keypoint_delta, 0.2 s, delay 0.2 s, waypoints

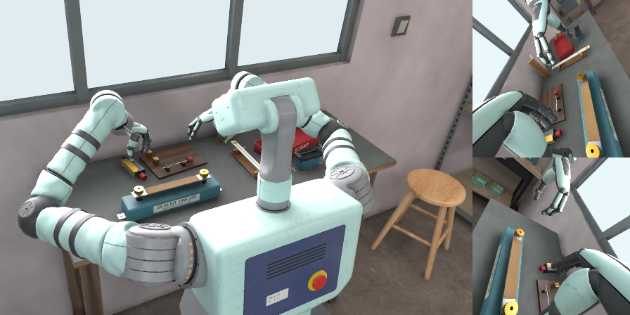R -17 724 1162, 0 100 0, -100 0 10, 81, tips 13 -10 103, 18 89 104, 3 90 105. L -201 722 1057, 0 100 -1, -44 0 -90, 38, tips 12 -14 104, 18 -65 105, 4 -65 105. Base. Camera 1787, 5 56 83, 100 -9 0

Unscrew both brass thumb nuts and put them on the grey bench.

R500500499500501501500500501t500500500i500500500m500500500 L500499499503500505499500497t501501501i500500500m500500501 B500500500
